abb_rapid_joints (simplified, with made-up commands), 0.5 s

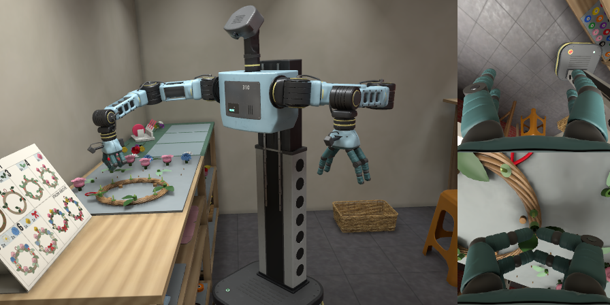R joints 88 57 -101 82 -86 83 -62, 504 -345 77, -10 1 -99, -5 -100 0, 3, tips 19 -9 109, 19 11 110, -19 6 108, -19 -6 107. L joints 96 134 -91 130 -91 96 -94, 202 500 159, 0 0 -100, 0 -100 0, 112, tips 19 66 131, 19 -66 131, -19 -66 131, -19 66 131. Torso joints 681. Base. Camera 1160 1072 513, -65 -72 -25, -74 68 -5
T_ROB_R: MoveAbsJ [88.4,56.6,-100.6,82.0,-86.3,83.1,-62.4], v10, fine, tool0;
T_ROB_R: g_MoveTo 3.3;
T_ROB_R: Set_thumb [18.6,-8.5,109.4];
T_ROB_R: Set_index [18.6,11.0,109.5];
T_ROB_R: Set_middle [-18.6,5.6,107.7];
T_ROB_R: Set_ring [-18.6,-6.0,107.4];
T_ROB_L: MoveAbsJ [96.1,134.0,-90.7,130.5,-90.8,95.6,-93.5], v10, fine, tool0;
T_ROB_L: g_MoveTo 111.7;
T_ROB_L: Set_thumb [18.6,66.1,131.0];
T_ROB_L: Set_index [18.6,-66.1,131.0];
T_ROB_L: Set_middle [-18.6,-66.1,131.0];
T_ROB_L: Set_ring [-18.6,66.1,131.0];
Set_torso [680.8];
Set_base [0.0,0.0,0.0];

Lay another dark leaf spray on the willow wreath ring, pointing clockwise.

T_ROB_R: MoveAbsJ [87.1,55.0,-103.2,80.1,-85.7,79.4,-56.1], v50, fine, tool0;
T_ROB_R: g_MoveTo 0.0;
T_ROB_R: Set_thumb [18.6,-3.7,106.0];
T_ROB_R: Set_index [18.6,2.1,102.2];
T_ROB_R: Set_middle [-18.6,1.4,104.7];
T_ROB_R: Set_ring [-18.6,-2.1,104.6];
T_ROB_L: MoveAbsJ [96.1,134.1,-90.8,130.5,-90.9,95.5,-93.6], v10, fine, tool0;
